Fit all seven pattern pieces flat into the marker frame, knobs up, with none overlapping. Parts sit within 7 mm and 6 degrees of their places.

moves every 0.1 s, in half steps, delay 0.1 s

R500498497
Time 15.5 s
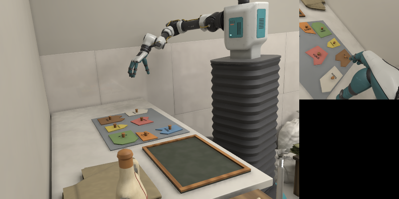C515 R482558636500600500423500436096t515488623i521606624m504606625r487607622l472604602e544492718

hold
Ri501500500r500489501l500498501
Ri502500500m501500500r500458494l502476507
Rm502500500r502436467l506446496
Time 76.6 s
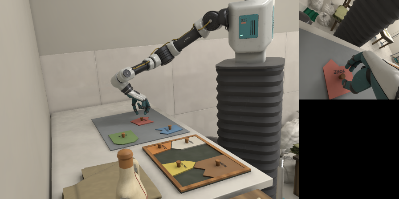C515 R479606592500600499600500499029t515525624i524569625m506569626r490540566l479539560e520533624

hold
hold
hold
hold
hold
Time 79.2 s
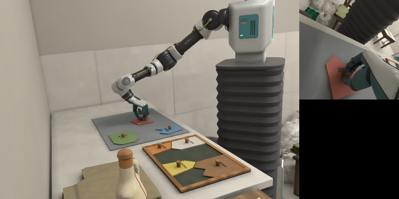C515 R479613592500600500600500499008t515533624i524556625m506555625r490541562l478540556e522538618

hold
hold
R504494499
R504488499
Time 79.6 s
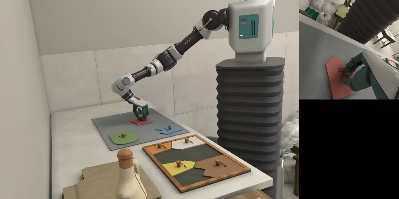C515 R479613591500600500600500499008t515533624i524556625m506555625r490541561l478540555e522538618

R503472500
R502452496
R508426484500504500500
R516412465500508500500
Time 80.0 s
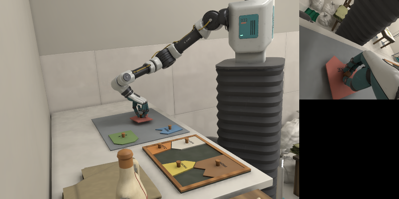C515 R479605590500600500600500499008t515533624i524556625m506555625r490541561l478540555e520532624

R530426437500516500500t501504499i499497499l501500499
R541454411499522498500t501505499r500501499
R546480392499526498500
R545492388499526498500
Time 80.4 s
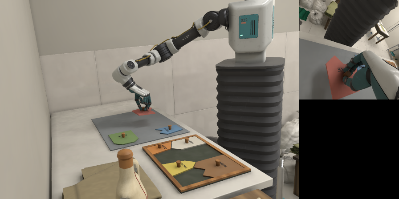C515 R486595575500600500599500486008t516533624i524556625m506555625r490542560l479540555e518529625

R545496388500526500500
R545496393500526500500
R540496407500524500500
R533496425500520500500
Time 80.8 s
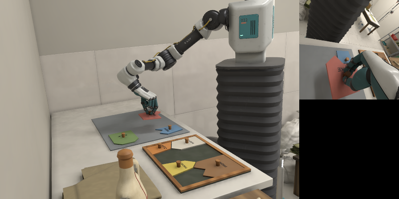C515 R494595555500600501595500469008t516533624i524556625m506555625r490542560l479540555e522539616

R525496446498514501500
R515496466498508501500
R508496484
hold
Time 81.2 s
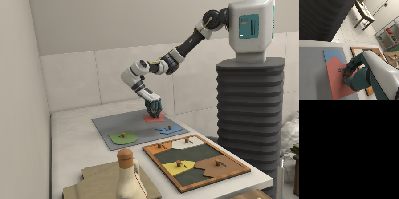C515 R497595546500600501593500463008t516533624i524556625m506555625r490542560l479540555e524543612

R503498500
hold
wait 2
B501500501
B507499510
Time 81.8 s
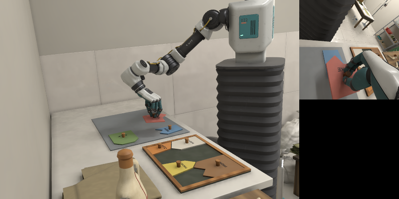C515 R497595546500600500593500463008t516533624i524556625m506555625r490542560l479540555e524543612

B517499526
B528498542
R496500488502500499500 B536498554
Rt499504499m500497499 B540497559
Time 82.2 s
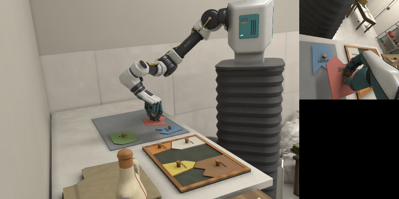C515 R496595524500600500596500473008t516533624i524556625m506555625r490542560l479540555e516544590

B538498557
B532498549
R507494510 B522499534
B510499516
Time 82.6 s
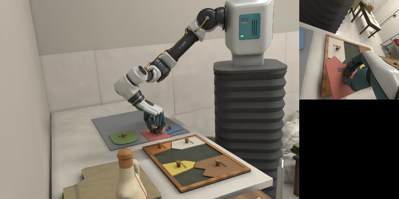C515 R498596492500600501599500487008t515533624i524556625m507555625r490542560l479540555e508543564

hold
hold
hold
hold
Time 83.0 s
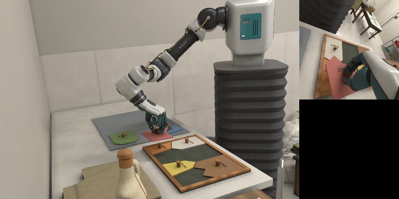C515 R499595493500600500599500488008t515533624i524556625m507555625r490542560l479540555e508543563

hold
hold
hold
Rt501504499
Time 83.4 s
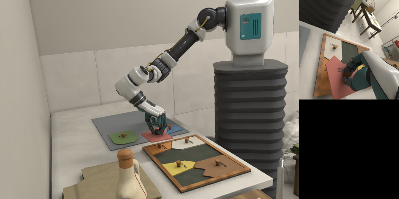C515 R499595492500600501599500488008t515533624i524556625m507555625r490542560l479540555e508543562

hold
hold
R507496492500502500500
R515496484499506498500
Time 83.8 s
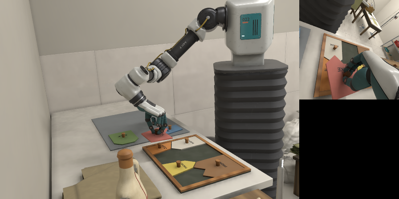C515 R499595492500600500599500487008t516533624i524556625m507555625r490542560l479540555e508544562

R525498471499510496500
R533500460500512493500
R538514451498514491500
R540532450497514490500
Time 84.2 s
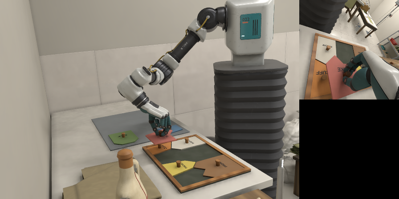C515 R504596485505600500598495480008t516533624i524556625m507554625r490542560l479540555e512547557

R529554463497512492500
R519562478
R510552493
R504534499
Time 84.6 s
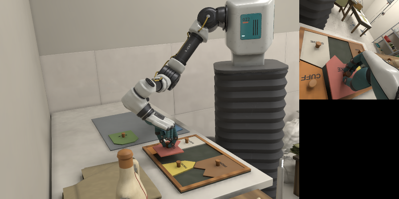C515 R509608479508600498596491475008t516533624i524556625m507554625r490542560l479540555e519553551

R501514502500502500500
hold
hold
hold
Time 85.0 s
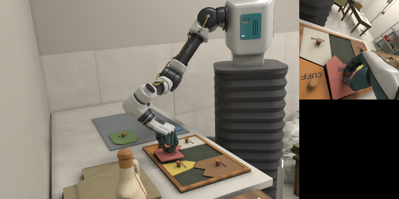C515 R509610479509600498596491474008t516533624i524556625m507554625r490542560l479540555e520553550

hold
R501496502
R498496501
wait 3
R504498499498496501500
